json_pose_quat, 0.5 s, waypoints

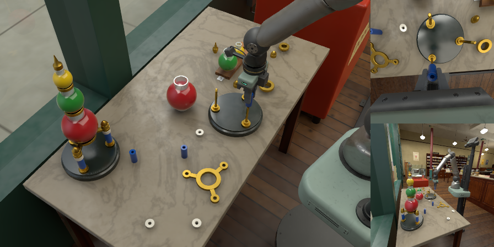R 416 100 169, 0 0 -100, 25 -97 0, 20. Base. Camera -106 814 1085, 49 -41 -77, -67 -74 -3
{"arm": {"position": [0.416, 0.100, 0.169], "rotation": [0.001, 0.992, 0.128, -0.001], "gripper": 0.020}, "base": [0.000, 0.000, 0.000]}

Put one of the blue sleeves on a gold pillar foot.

{"arm": {"position": [0.415, 0.100, 0.108], "rotation": [0.000, 0.992, 0.128, -0.001], "gripper": 0.000}}
